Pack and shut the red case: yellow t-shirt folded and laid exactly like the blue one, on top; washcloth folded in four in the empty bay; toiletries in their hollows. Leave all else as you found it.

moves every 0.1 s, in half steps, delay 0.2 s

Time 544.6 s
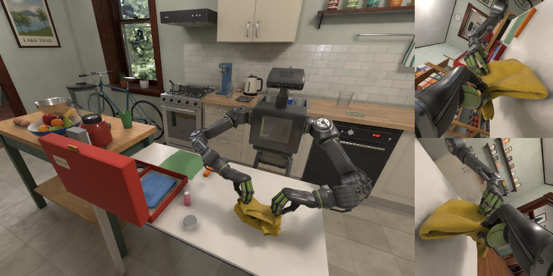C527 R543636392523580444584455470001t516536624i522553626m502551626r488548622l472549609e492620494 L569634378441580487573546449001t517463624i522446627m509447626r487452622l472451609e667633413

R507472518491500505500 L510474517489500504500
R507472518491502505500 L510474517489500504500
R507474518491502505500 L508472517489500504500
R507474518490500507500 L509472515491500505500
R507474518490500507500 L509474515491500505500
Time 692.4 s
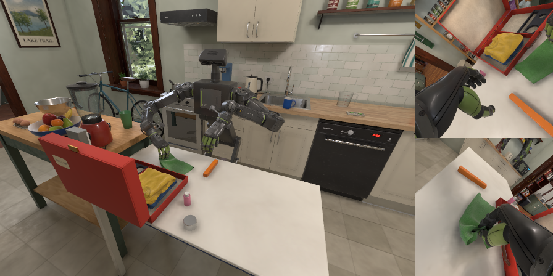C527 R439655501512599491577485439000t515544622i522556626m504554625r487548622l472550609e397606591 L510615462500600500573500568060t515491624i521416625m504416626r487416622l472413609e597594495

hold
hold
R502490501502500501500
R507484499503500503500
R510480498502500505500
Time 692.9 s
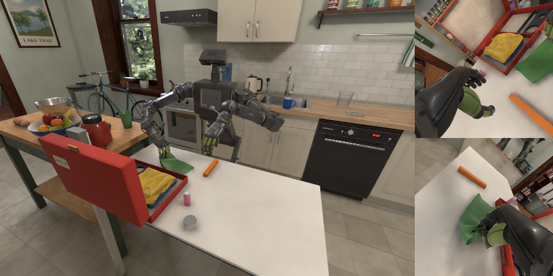C527 R439654501511599492578486438000t515544622i522556626m504554625r487548622l472550609e397604591 L510615462500600500573500568060t515491624i521416625m504416626r487416622l472413609e597594495

R510480498504500506500
R510480498505500504500
R510480498505500504500
R511484494504500506500
R515486491505500509500
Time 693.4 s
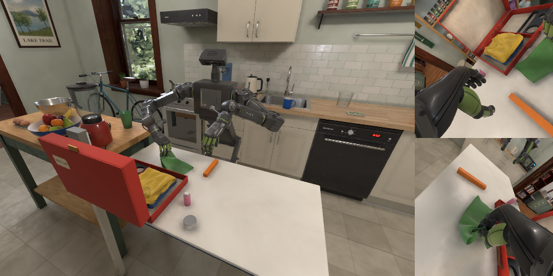C527 R441649500506600495578492438000t515544622i522556626m504554625r487548622l472550609e397602587 L510615461500600500573500568060t515491624i521416625m504416626r487416622l472413609e597594495

R515488491507500510500
R515486491507500510500
R517488490508500508500
R517488490508500508500
R520492489507500510500
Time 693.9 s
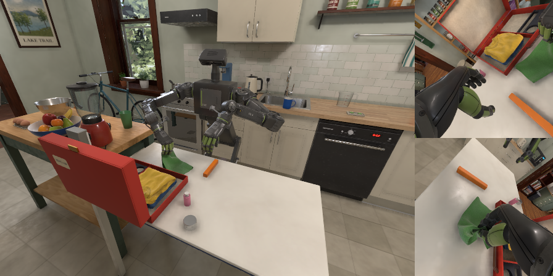C527 R445646497498600501578502438000t515544622i522556626m504554625r487548622l472550609e399598581 L510615461500600500573500568060t515491624i521416625m504416626r487416622l472413609e597594495

R520498489507500510500
R521502487509500510500
R521502487509500510500e521484461
R521502487508500512500
R519500486508500512500
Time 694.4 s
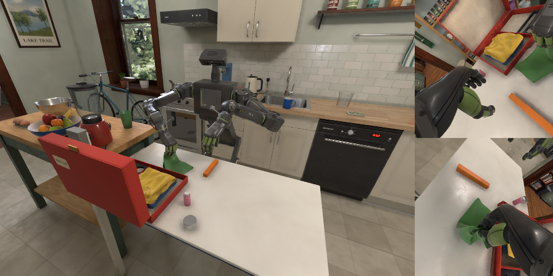C527 R450645494490599508578513438000t515544622i522556626m504554625r487548622l472550609e403596572 L510615461500600500573500568060t515491624i521416625m504416626r487416622l472413609e597594495

R518504488507500510500
R518508488507500510500
R518512488507500510500
R518510488507500510500
R516510488507500510500
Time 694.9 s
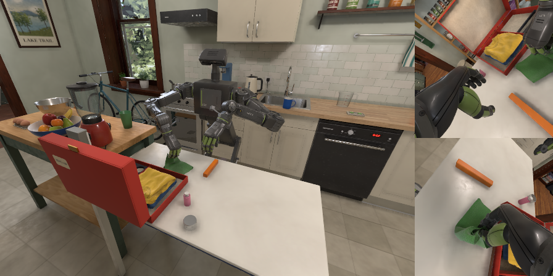C527 R455647490480597516576526440000t515544622i522556626m504554625r487548622l472550609e410593563 L510615461500600500573500568060t515491624i521416625m504416626r487416622l472413609e597593495

R516510489508500508500
R511506496505500504500
R504500502501500503500
R498498504
hold
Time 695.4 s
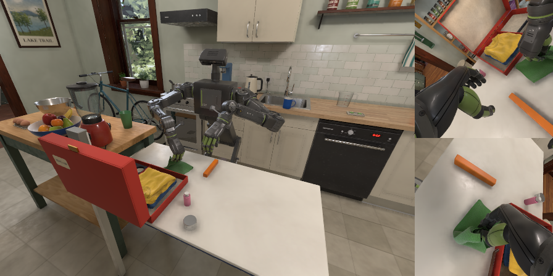C527 R458650487473594521574534442000t515544622i522556626m504554625r487548622l472550609e417592556 L510615461500600500573500568060t515491624i521416625m504416626r487416622l472413609e597593495

hold
R499498502
R501500498
R507504494503500503500
R510506491504500506500
R511506490504500506500
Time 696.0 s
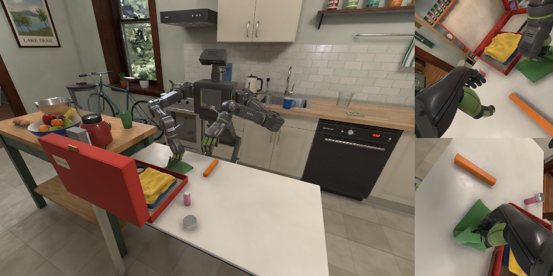C527 R458650487473594521573534441000t515544622i522556626m504554625r487548622l472550609e417592556 L510615461500600500573500568060t515491624i521416625m504416626r487416622l472413609e597593495

R509508489505500504500
R508508491505500504500
R510508491504500506500
R508508491502500505500
R508508491502498505500
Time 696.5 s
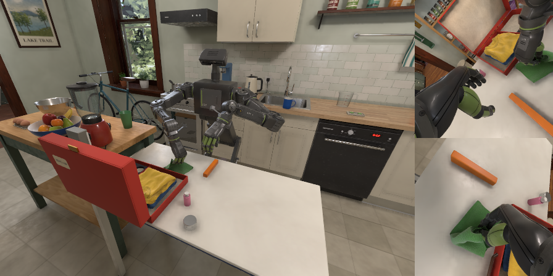C527 R461652484469591526572541443000t515544622i522556626m504554625r487548622l472550609e424592551 L510615461500600500573500568060t515491624i521416625m504416626r487416622l472413609e597593495

R508508492503498503500
R508508492501500503500
R507510494501500503500
R507510494501500503500
R507510494501500503500
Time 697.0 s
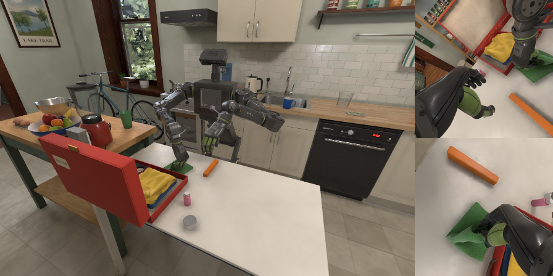C527 R463655481464589528570545445000t515544622i522556626m504554625r487548622l472550609e430592547 L510615461500600500573500568060t515491624i521416625m504416626r487416622l472413609e597593495

R507510494501500503500
R507510494503500503500
R503506497
hold
R499498502
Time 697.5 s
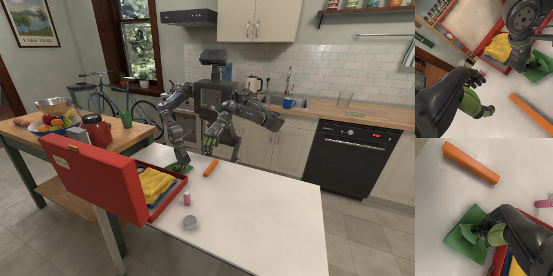C527 R465658479462588529569548446000t515544622i522556626m504554625r487548622l472550609e436593544 L510615461500600500573500568060t515491624i521416625m504416626r487416622l472413609e597593495

hold
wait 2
R501498503493500490500t505532481i497477489m500490494r500502500l500502500
R502498501484500482500t502512494i498491496m500501498r500509500l499506500
R499496502481502479500t501487502i499509499m500513500r499519500l499518501
R499494502484500478500t501478502i499514499m501515500r500522501l500520500e459510528
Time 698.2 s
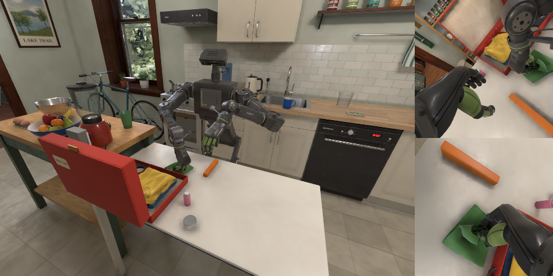C527 R466659478464589528570546445000t515544622i522556626m504554625r487549622l472550609e435594545 L510615461500600500573500568060t515491624i521416625m504416626r487416622l472413609e597593495

R499494502484500478500t501475502i499515499m501515500r501514500l501513500
R500494500481500479500t500486501i500509500m500507500r501506499l501508499
R501494503481500479500t500496500i500502500
R501494503484500478500
R499494502484500478500t500501500
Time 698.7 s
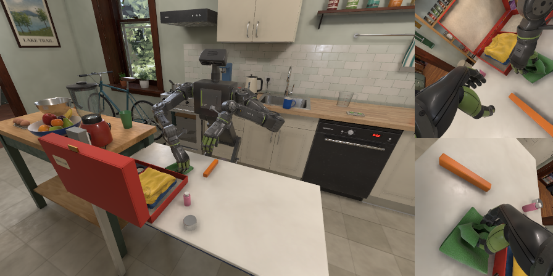C527 R466659477483598513577521439035t515521624i521572625m504572625r488571622l472571610e424598552 L510615461500600500573500568060t515491624i521416625m504416626r487416622l472413609e597594495

R499494502484500478500
R501494503484500478500t500503500r500495500l500495500
R499492502481500479500t500508499i500497500m500499500
R497492503481500479500t501512498i500495499m500497499
R496492505484500478500i500495499l500498500
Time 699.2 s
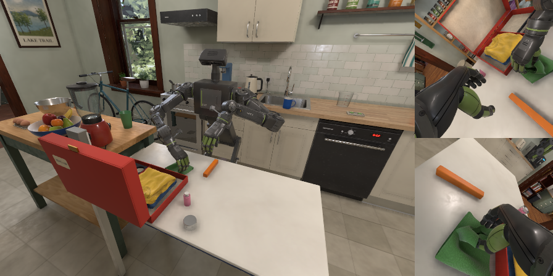C527 R468658477502600499578498438034t515522624i521571625m504572625r488571621l472574609e418605560 L510615461500600500573500568060t515491624i521416625m504416626r487416622l472413609e597593495

R496494505484500478500t500503500m500498500r500498500l500498500
R496494505483502479500t499498501i500500501m500499501r500498500l500497500
R496496505t499496501r500498500
R497496503495500496500m500499501r500498500l500498500
Rm500498500r500497500l500498500
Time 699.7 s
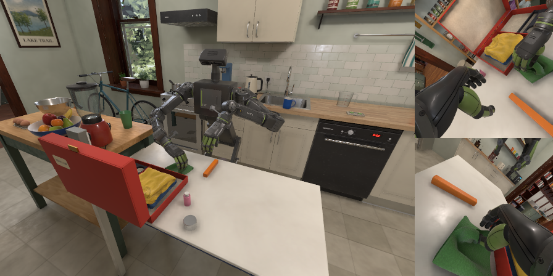C527 R468656477524595481575470441020t516532623i521566624m504569625r488565621l472567609e415614569 L510615461500600500573500568060t515491624i521416625m504416626r487416622l472413609e597594495

R501498503500500500500
Rt500499501
hold
R499498502
R493498501501500503500i500499500r500499500l500499500
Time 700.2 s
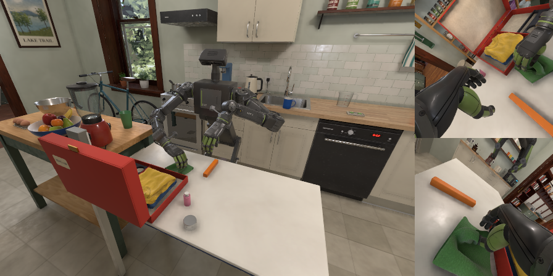C527 R468656477525595480574467441023t515528624i521567625m504567625r488562621l472564609e415615570 L510615461500600500573500568060t515491624i521416625m504416626r487416622l472413609e597594495

R489500500505500504500m500499500
R487500501505500504500
R490500502504500506500l501499500
R496502505r500499500
R500502509t500501500
R502502510i500499500
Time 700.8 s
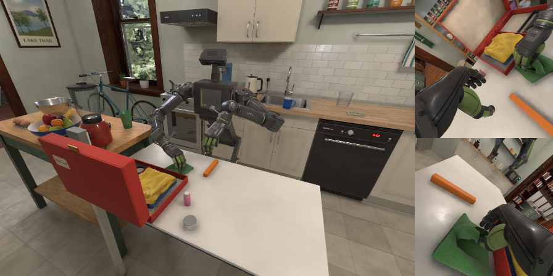C527 R465657476522596482575472440022t515528624i521566625m504566625r488561621l472563609e414613569 L510615461500600500573500568060t515491624i521416625m504416626r487416622l472413609e597594495

R505502509
R509500508m500499500l500499500
R511498509
R514498508
R516498509r500499500e499496497
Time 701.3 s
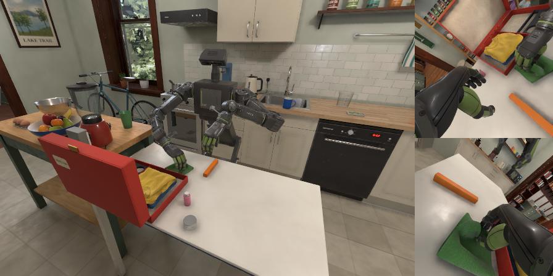C527 R466658478521596483575473440021t515529624i521565625m504566625r488560621l473563609e414614570 L510615461500600500573500568060t515491624i521416625m504416626r487416622l472413609e597594495

R516498509
R514498508
R515498506t500501500
R515498506
R515498506t500495500i500505500m500505500r500511500l500510500
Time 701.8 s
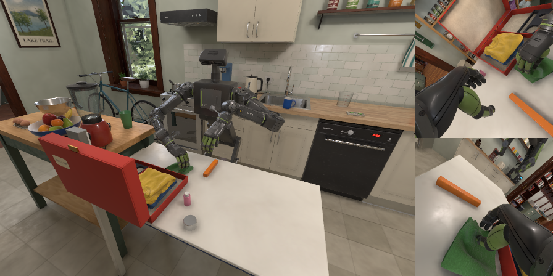C527 R470658480521596483575473440021t515529624i521565625m504565625r488559621l473562609e413614570 L510615461500600500573500568060t515491624i521416625m504416626r487416622l472413609e597593495

R514498504t500492500i500506500m500506500l500512500
R514496502r500510500
R516496503t500497500
R515496505m500501500
R514498504
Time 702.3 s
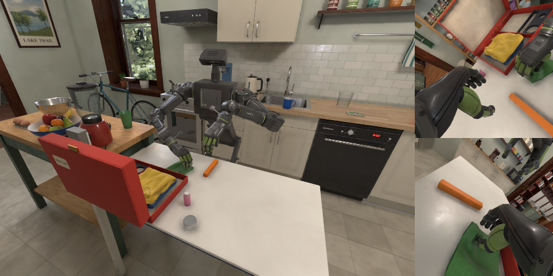C527 R474658480521596483575473440032t515523624i521570625m504570625r488570621l473573609e414614570 L510615461500600500573500568060t515491624i521416625m504416626r487416622l472413609e597593495

R514498504
R514498502
R514498502
R514496504
R515496505
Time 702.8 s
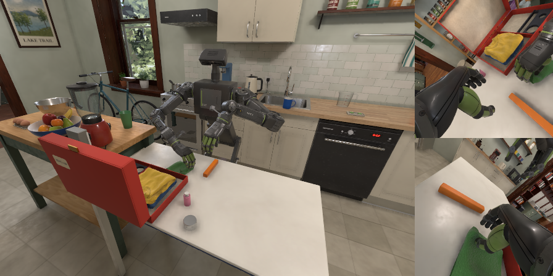C527 R478657480521596483575473440033t515522624i521571625m504571625r488572621l473574609e415614569 L510615461500600500573500568060t515491624i521416625m504416626r487416622l472413609e597593495

R514496502
R512490503
R505486502
R504484502
R504484502
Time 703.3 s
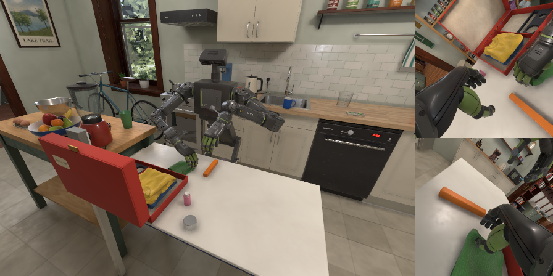C527 R482657480521596483575473440033t515522624i521571625m504571625r488572621l473574609e416614567 L510615461500600500573500568060t515491624i521416625m504416626r487416622l472413609e597594495

R504488502
hold
hold
hold
R494484508504510500500t500491500i500509500m500509500r500509500l500508500 L510498502500510500500t500494500i500502500m500501500r500505500l500505500
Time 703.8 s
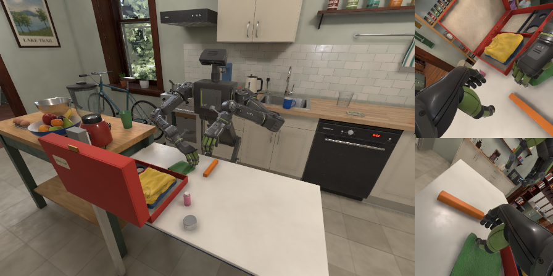C527 R483654480521596482575473440033t515522624i521571625m504571625r488572621l473574609e416613567 L510615461500600500573500568060t515491624i521416625m504416626r487416622l472413609e597593495

R492470514509522500500 L522500501500522500500t501481498i500509499m500505499
R491464516509526500500l500507500e477474507 L528500501498526499500t500493500i500503500m500502500
R491466516509526500500e481476505 L526498500498526499500t501481497i500511499m500508499r500501500
R489468515509526500500i500501500 L526500500500524500500t500508501i500499500m500501500
R489470515509528500500 L523500501500524500500i500498500
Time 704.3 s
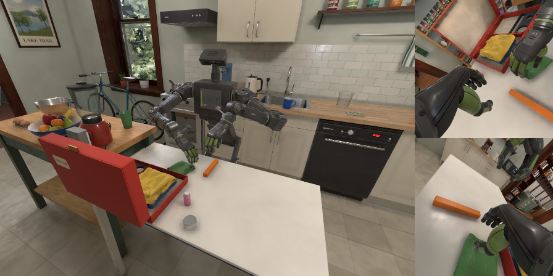C527 R481649482518597485565476428050t515514624i521580625m504580625r488580621l473582609e413610568 L514615461500600500583500556044t515479624i521421625m504419625r487420622l472418609e601593497

R493480512508530501500 L521500503500524500500t499512501
R496494509506532501500 L518500504500522500500
R496500509506532501500 L515502505500520500500
R496502509505532502500 L515502505500518500500
R494502508504532502500 L515500505500518500500
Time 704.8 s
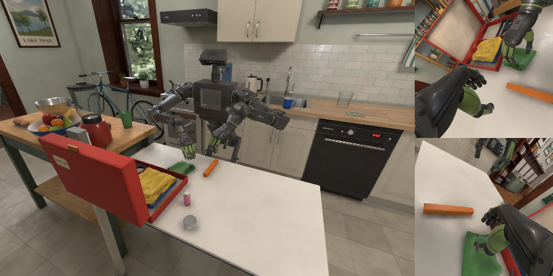C527 R479644485514598487542482411051t515513624i521580625m504580625r488580621l473583609e411608569 L520616461500600500593500537050t515485624i521421625m504420625r487420622l472418609e606593500

R494500508504534502500 L515500505500520500500
R494500508504534502500 L515502506500520500500
R497500507504534502500 L515502506500520500500
R497500507504532502500 L515502505498520499500
R494500508505532502500 L514500504498520499500
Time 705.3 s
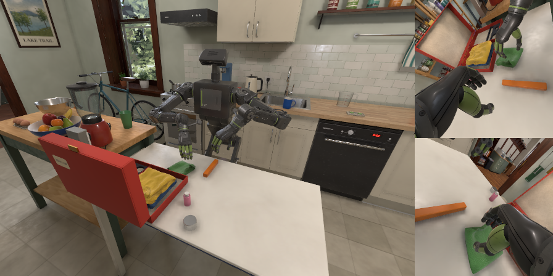C527 R477645487508599487513486402051t515513624i521580625m504580625r488580621l473583609e414612569 L524617462499600500598501519050t515486624i521421625m504420625r487420622l472418609e609593501

R494502508506532501500e518502484 L515500505501520498500
R494502508504534502500 L515502505501520498500
R494500508504534502500 L515502505500518500500
R496500509505532502500 L515502506500518500500
R495500507505532502500 L515500506500520500500
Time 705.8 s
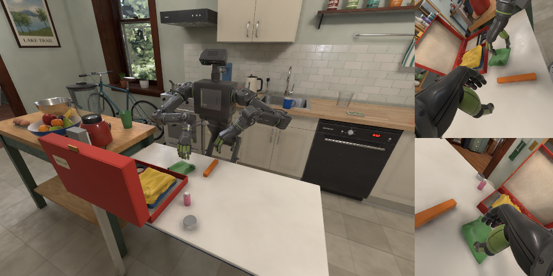C527 R476645488503599489482490402052t515513624i521580625m504580625r488580621l473583609e419614565 L529618463500600500600500500050t515486624i521421625m504420625r487420622l472418609e609593502

R495502507505532502500 L515502505500520500500
R495502507504532502500 L514502504500520500500
R494500508504534502500 L513500506501520498500
R494500508504534502500 L515500506501520498500
R495500507505530502500 L513500506500518500500
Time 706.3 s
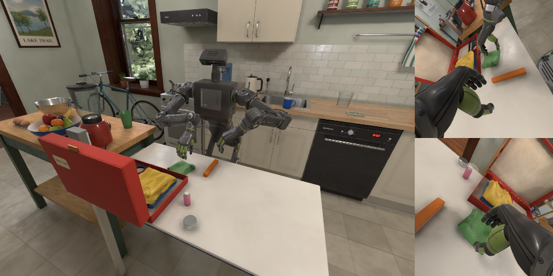C527 R475646490499600493453493412052t515513624i521580625m504580625r488580621l473583609e426616561 L533619463499600500598501481050t515486624i521421625m504420625r487420622l472418609e610593502

R498500505504518502500e515496487 L507500503500510500500
hold
R497498503
hold
hold
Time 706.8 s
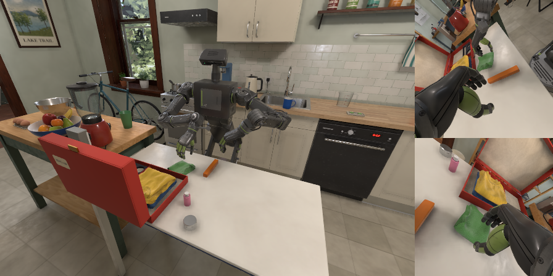C527 R474646491496600496438495422052t515513624i521580625m504580625r488580621l473583609e431617557 L535620463500600501596500471050t515486624i521421625m504420625r487420622l472418609e609594502

hold
hold
L498498504
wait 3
R498516499501494498500
R497534497503490499500
R495540496503488499500
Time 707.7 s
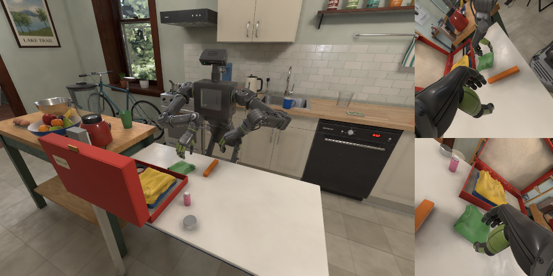C527 R474646491497600496439495421052t515513624i521580625m504580625r488580621l473583609e431617557 L535620464500600501596500472050t515486624i521421625m504420625r487420622l472418609e609594502

R497536497501486498500
R498530499
R499522502501498498500
R499516502
R499514502
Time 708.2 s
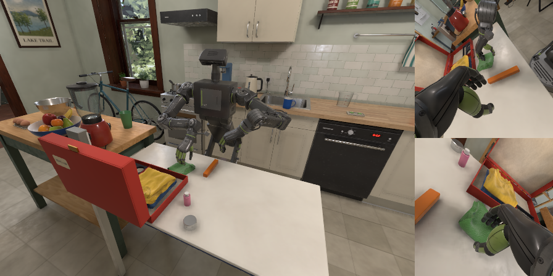C527 R473657489498600498446497416052t515513624i521580625m504580625r488580621l473583609e429620561 L535620464500600501596500472050t515486624i521421625m504420625r487420622l472418609e609594502

R499516502
R499516502
R499512502
R499506502
R501504503
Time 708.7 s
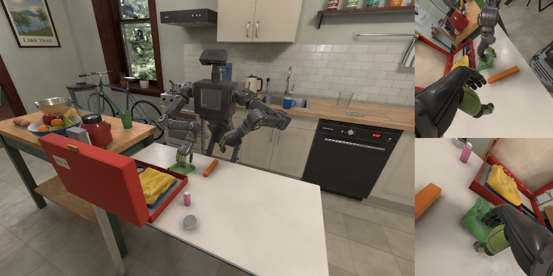C527 R473661489498600498446498416051t515513624i521580625m504580625r488580621l473583609e430622562 L535620464500600501596500472050t515486624i521421625m504420625r487420622l472418609e609594502

R500504504
hold
hold
R499502502t500506500i500494500m500495501r500494500l500495500
Rt500512500i500488500m500489500r500488500l500489500
R499504502t500512500i500488500m500488500r500488500l500489500
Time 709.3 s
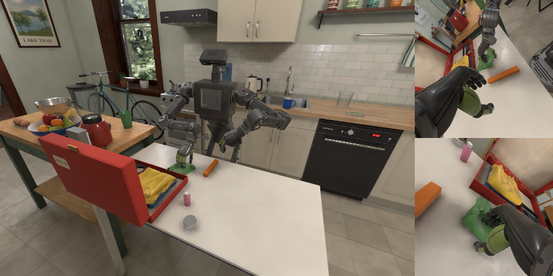C527 R473662489498600498446497416052t515513624i521580625m504580625r488580621l473583609e430622563 L535620464500600501596500472050t515486624i521421625m504420625r487420622l472418609e609594502

Rt500511500i500488500m500488500r500489500l500489500
Rt501507498i500495499m500499500r500496500l500495500
Rt502525492i500486496m500494498r500496500l500495500
Rt504539482i499479492m501489496r500496500l500495500
Rt504536481i499479492m501488496
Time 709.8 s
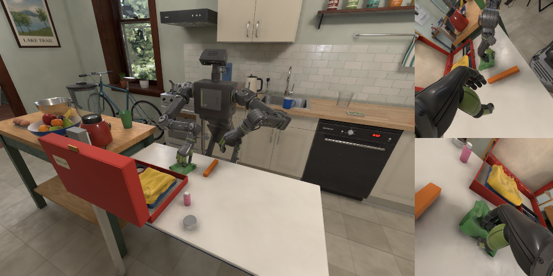C527 R473662489498600497446497416024t515528624i521566625m504567625r488565621l472568610e430622562 L535620464500600501596500472050t515486624i521421625m504420625r487420622l472418609e609594502

R498500504t503524487i500483494r500497500l500497500
R497500501t502518491i500485495m500494499r500497500l500498500
R496502500499500502500t501513494i500486496r500497500l500497500
R495502498t500508497i499489497m500495499r500496500l500497500
R495502498499500502500t500503500i500492498m500497500l500497500e497492497
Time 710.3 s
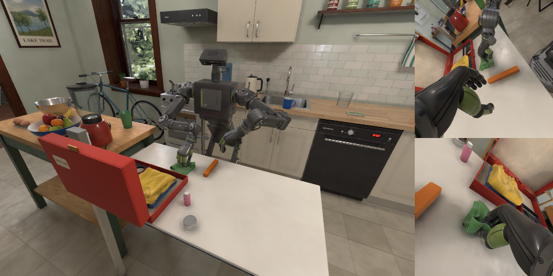C527 R473662489498600498446497416001t517545619i521561624m505561623r488561622l472562610e430622562 L535620464500600501596500472050t515486624i521421625m504420625r487420622l472418609e609594502

R495502498499500502500t499500501i500494499m500498500r500497500
R495502498497500501500t499498502i501496499l500498500
R495502498497500501500t499497502i500497500
R495502498t499496502i500499500m500500501r500499500
R495502498499500502500l500499500
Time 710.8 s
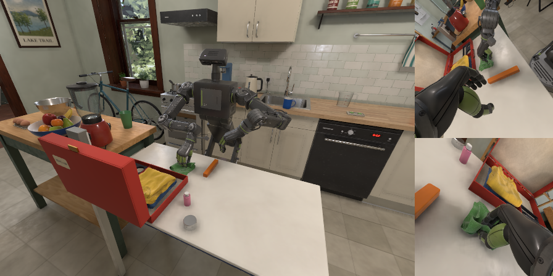C527 R472662487497600496447495416002t516541621i521558625m504559624r488556622l472558610e429621562 L535620464500600501596500472050t515486624i521421625m504420625r487420622l472418609e609594502

R495502498t499497501r500499500
R495502498499502502500t499497501r500499500l500499500
R496502500497502501500
Rt499497501i500501501r500499500
R497504503
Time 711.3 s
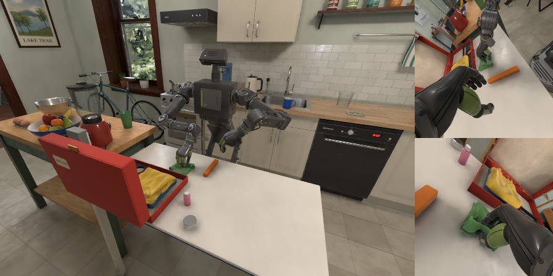C527 R471662486496600495447493416005t516538623i521557625m504559625r488555622l472557610e430621562 L535620464500600501596500472050t515486624i521421625m504420625r487420622l472418609e609594502

Rl501499500
Rr500499500
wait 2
R500502504496500505500t500502500i500498499m500499500
R499502506492500508500t501515495i500491497m500496499
R500502504492500508500t504529486i499484493m500491496
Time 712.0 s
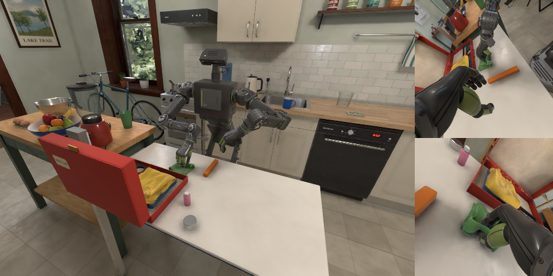C527 R471662486495600493447492416006t515537623i521558625m504559625r487553622l473555610e429621562 L535620464500600501596500472050t515486624i521421625m504420625r487420622l472418609e609594502

R499502502490500509500t506537477i499478489m500488494r500499500l500499500
R497502501490500509500
R496502500493500506500t506536478m501489495
R496502500494500504500i499477489m502488495r500498499l500499500
R496502500t506536478
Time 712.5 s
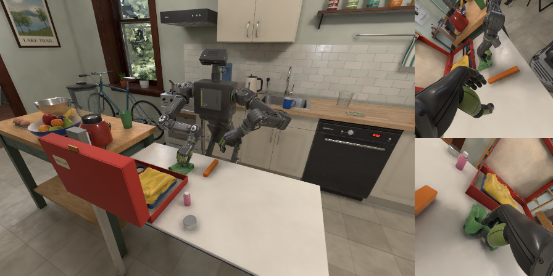C527 R471662485488598485448481417000t515542622i520556625m503557624r487553622l473555610e430622562 L535620464500600501596500472050t515486624i521421625m504420625r487420622l472418609e609594502

R497502501499502502500l500499500
R497502501499502502500i498476489m500487494r500498500
Rl500499500
Rt505537477
Rt506537477m499487494
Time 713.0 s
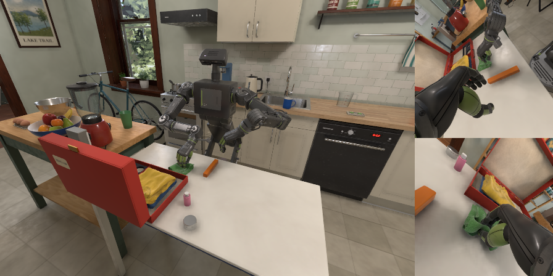C527 R471662485486597483448478418000t516542622i521556625m505557625r487552622l473553610e430622562 L535620464500600501596500472050t515486624i521421625m504420625r487420622l472418609e609594502

Ri499475488
Rr500498500l500499500
hold
Rt506537477m502487494
hold
R498500504
R498496504m501486493
R499492502
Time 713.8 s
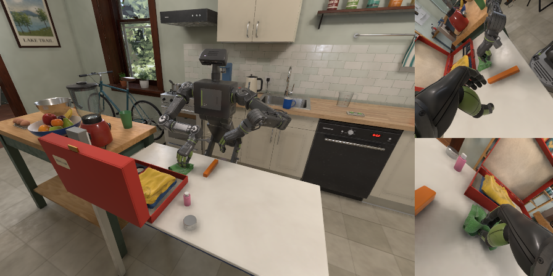C527 R471662485486597482448478418000t516543622i522556626m503557625r487551622l472552610e430622562 L535620464500600501596500472050t515486624i521421625m504420625r487420622l472418609e609594502

R499488502
R499484502l500499500
R498482504i497474487r501499499
R498480504497500501500
R498480504
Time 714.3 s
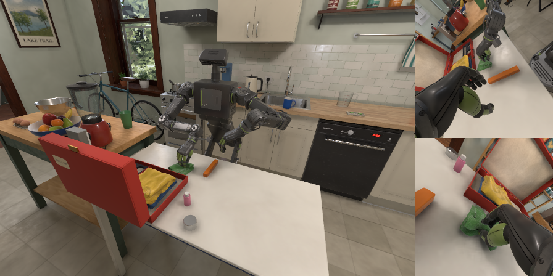C527 R471661485486597483448478418000t516544622i522556626m503556625r487550622l472552610e430622562 L535620464500600501596500472050t515486624i521421625m504420625r487420622l472418609e609593502

R497480503497500501500
R498480505e494488493
R498482505498500504500
R498482504
R499484502
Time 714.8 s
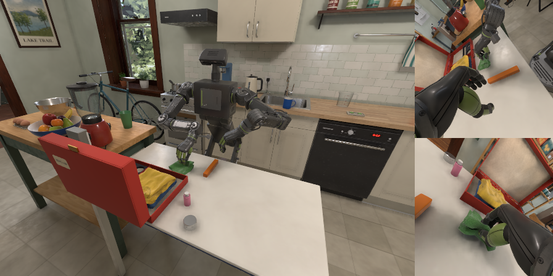C527 R470655485485597481448476418000t516544622i522556626m503556625r488550621l472551610e429620561 L535620464500600501596500472050t515486624i521421625m504420625r487420622l472418609e609594502

R498490504498500499500
R498494504
hold
R499498502
hold
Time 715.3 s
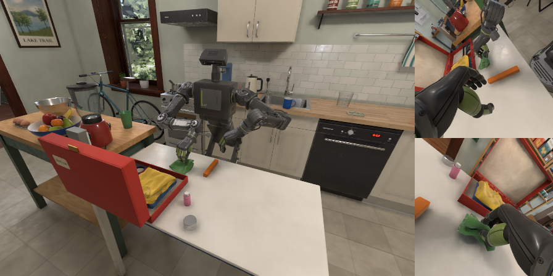C527 R470652485484597480448474418000t516544622i522556626m503556625r488550621l472551610e428619561 L535620464500600501596500472050t515486624i521421625m504420625r487420622l472418609e609594502

R499496502
R497490503499498502500
R493484501
R491482500499498502500
R493480501497498501500
R493480501497498501500
R493482501499498502500
